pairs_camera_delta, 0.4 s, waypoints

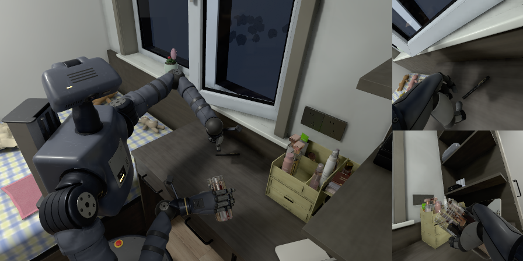R 104 230 962, 76 -3 65, 62 -27 -74, 37, tips 15 22 125, 20 85 128, 4 63 125, -12 78 122, -28 82 109. L 111 82 1278, 6 82 57, -9 58 -81, 11, tips 18 -29 107, 17 -66 108, 6 -44 74, -10 -40 66, -21 -39 60. Base. Camera 880, 0 -82 -57

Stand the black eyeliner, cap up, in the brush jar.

R: position x=+0 y=+1 z=-1 rotation rx=-0.1 ry=+0.0 rz=+0.1 grip=-15 thumb thumb_x=+0 thumb_y=+31 thumb_z=-7 index index_x=+0 index_y=-13 index_z=+0 middle middle_x=+1 middle_y=-10 middle_z=-4 ring ring_x=+0 ring_y=-4 ring_z=-1 little little_x=+1 little_y=-6 little_z=+0 | L: position x=-2 y=+7 z=+43 rotation rx=-0.6 ry=-5.2 rz=-6.9 grip=-1 thumb thumb_x=+0 thumb_y=+0 thumb_z=+0 index index_x=+0 index_y=+0 index_z=+0 middle middle_x=+0 middle_y=+0 middle_z=+0 ring ring_x=+0 ring_y=+0 ring_z=+0 little little_x=-1 little_y=+0 little_z=-1 | base forward=+0 left=+0 turn_left=+0.0
